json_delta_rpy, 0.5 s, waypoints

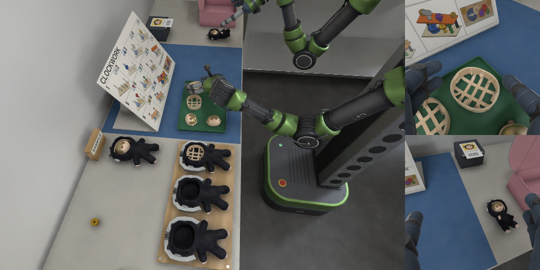R 571 -315 219, 77 -29 -57, -27 -96 13, 126, tips 0 -75 146, 12 74 147, -12 74 147. L 683 -30 57, 73 -45 -51, -58 -81 -11, 78, tips 0 48 146, 12 -47 147, -12 -47 147. Camera 544 691 775, 9 -53 -84, -99 -14 -1

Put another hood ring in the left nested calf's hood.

{"right": {"position": {"x": -0.1, "y": 0.3, "z": 0.1}, "rotation": {"roll": -0.1, "pitch": 0.1, "yaw": 0.0}}, "left": {"position": {"x": 0.8, "y": -3.3, "z": -14.2}, "rotation": {"roll": 0.1, "pitch": -0.3, "yaw": -0.6}, "grip": 0.62, "thumb": {"thumb_x": 0.0, "thumb_y": 0.7, "thumb_z": 0.0}, "index": {"index_x": 0.0, "index_y": 0.3, "index_z": 0.0}, "middle": {"middle_x": 0.0, "middle_y": -0.6, "middle_z": 0.0}}}
